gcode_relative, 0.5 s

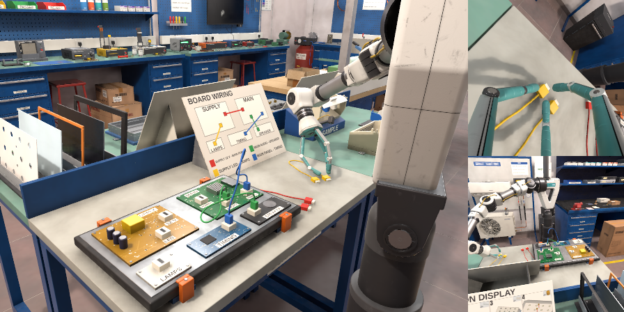R 231 -589 880, -52 48 -71, 33 88 35, 29, tips 0 -21 200, 18 10 199, -18 11 199. Base. Camera 36 580 1377, 39 -84 -37, -90 -43 2

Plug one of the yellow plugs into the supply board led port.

G91 G1 X-5.4 Y4.6 Z-8.5 A0.1 B0.1 C-0.1 S28.8
